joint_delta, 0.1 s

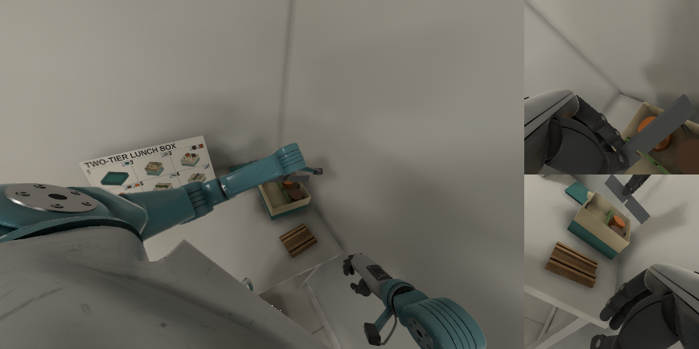R joints 3 29 -33 131 19 -74 9, 330 -109 895, 0 0 -100, 79 61 0, 18, tips 15 30 124, 21 63 125, 4 63 125. L joints 37 21 -40 99 0 -98 68, 528 206 942, 3 1 -100, -82 -57 -3, 0, tips 15 -39 124, 22 -54 126, 4 -54 125. Torso joints 388. Base. Head 32 48. Camera 109 42 1443, 56 36 -75, 53 -85 0

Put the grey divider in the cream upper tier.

R500500500500500500500501t500499500i500501500m500500500 L498470507455455471563500t502490497i499507498m500503499 B500500500 E499500
